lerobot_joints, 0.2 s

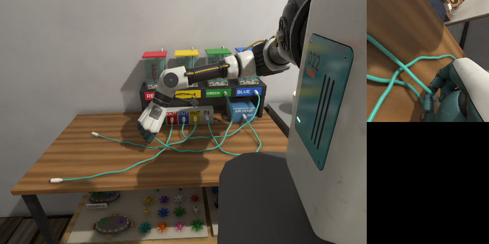R joints -12 70 108 85 -54 -84, 409 -438 35, 40 -24 -88, 12 97 -21, 0, tips 16 40 106, 20 50 107, 7 45 63, -10 43 56, -22 42 51. Torso joints 337. Base. Camera 172 208 466, 15 -87 -48, -99 -15 -4
{"j1.pos": -11.7, "j2.pos": 69.7, "j3.pos": 107.8, "j4.pos": 85.1, "j5.pos": -53.6, "j6.pos": -84.4, "grip.pos": 0, "thumb_x.pos": 16.4, "thumb_y.pos": 40.1, "thumb_z.pos": 106.1, "index_x.pos": 19.5, "index_y.pos": 49.8, "index_z.pos": 107.3, "middle_x.pos": 6.7, "middle_y.pos": 45.2, "middle_z.pos": 63.1, "ring_x.pos": -10.1, "ring_y.pos": 42.6, "ring_z.pos": 55.8, "little_x.pos": -21.9, "little_y.pos": 41.7, "little_z.pos": 50.8, "t1.pos": 336.9, "forward.pos": 0.0, "left.pos": 0.0, "turn_left.pos": 0.0}

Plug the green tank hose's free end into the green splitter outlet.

{"j1.pos": -10.5, "j2.pos": 69.1, "j3.pos": 105.1, "j4.pos": 94.6, "j5.pos": -54.9, "j6.pos": -100.2, "grip.pos": 0, "thumb_x.pos": 19.0, "thumb_y.pos": 51.2, "thumb_z.pos": 99.8, "index_x.pos": 21.6, "index_y.pos": 39.7, "index_z.pos": 100.3, "middle_x.pos": 6.7, "middle_y.pos": 45.3, "middle_z.pos": 63.2, "ring_x.pos": -10.2, "ring_y.pos": 42.9, "ring_z.pos": 55.5, "little_x.pos": -21.5, "little_y.pos": 41.7, "little_z.pos": 50.7, "t1.pos": 336.9, "forward.pos": 0.0, "left.pos": 0.0, "turn_left.pos": 0.0}
